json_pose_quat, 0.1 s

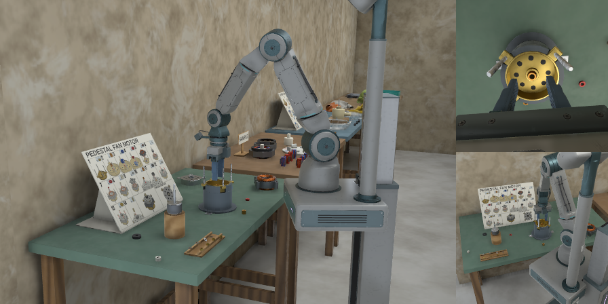R 425 -114 948, 1 -1 -100, -38 -92 0, 44. Base. Camera 417 1822 1450, -2 -98 -21, -100 1 1
{"arm": {"position": [0.425, -0.114, 0.948], "rotation": [0.002, 0.981, -0.195, 0.007], "gripper": 0.044}, "base": [0.000, 0.000, 0.000]}

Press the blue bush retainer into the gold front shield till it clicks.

{"arm": {"position": [0.425, -0.114, 0.993]}}
